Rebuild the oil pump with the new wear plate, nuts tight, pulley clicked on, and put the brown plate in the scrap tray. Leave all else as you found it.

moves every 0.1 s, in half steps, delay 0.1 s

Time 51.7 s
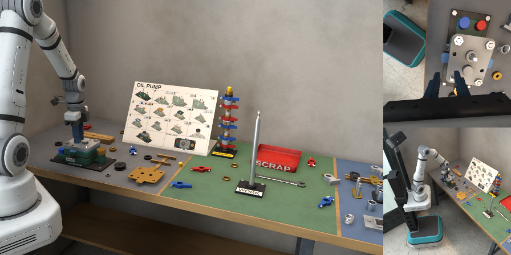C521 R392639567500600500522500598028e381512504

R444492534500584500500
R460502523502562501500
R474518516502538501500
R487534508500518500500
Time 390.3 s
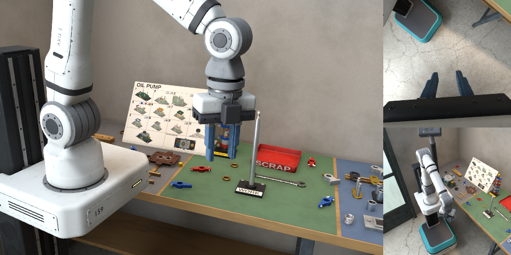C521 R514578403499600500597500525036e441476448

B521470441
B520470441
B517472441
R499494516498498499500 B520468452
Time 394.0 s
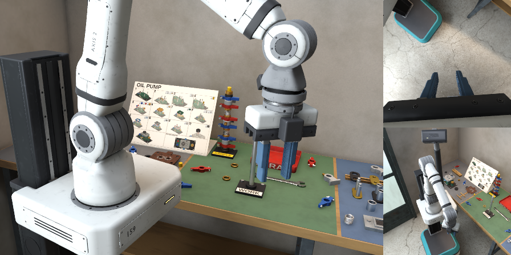C521 R540577388500600500596500528036e465476427

B519509603
B518509603
B523514597
R513504506 B522513592
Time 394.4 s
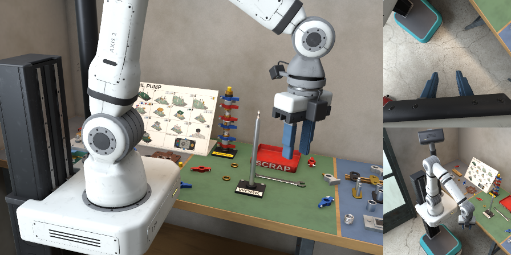C521 R557577414501600500585499553036e475476431

B517508585
B518512587
B519517582
B517514587
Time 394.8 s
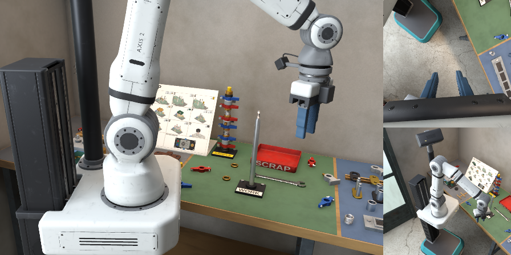C521 R570577443501600500568499573036e486476438

B517514595
B523521586
B523521586
B522516584
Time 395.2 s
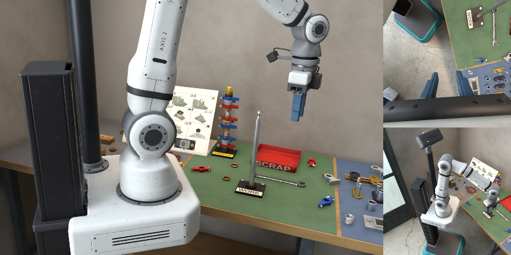C521 R574578475500600499547500588036e492476447

B524519586
B525523583
B521519582
B519518583
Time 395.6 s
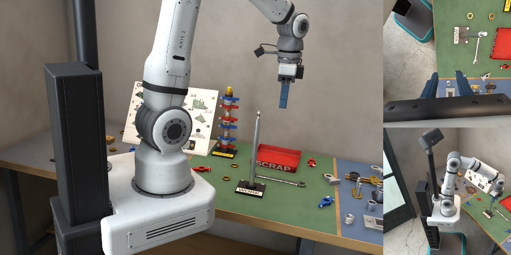C521 R570578505500600499524501597036e498476457

B521524572
B519524571
B515520568
B515524565
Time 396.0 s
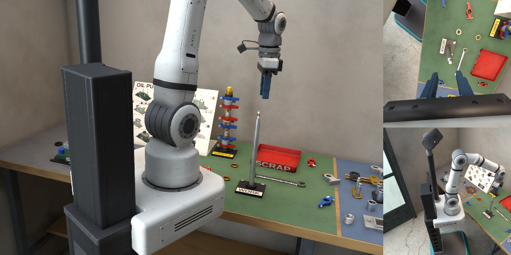C521 R561578529500600499501501600036e502476467

B515528556
R497506518 B512526556
B511525554
B511529545
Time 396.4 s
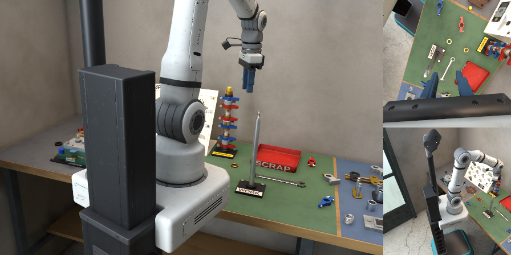C521 R550577546500600500483500599036e503476476

B509530541
B506528536
B505530529
R501500498 B503532522
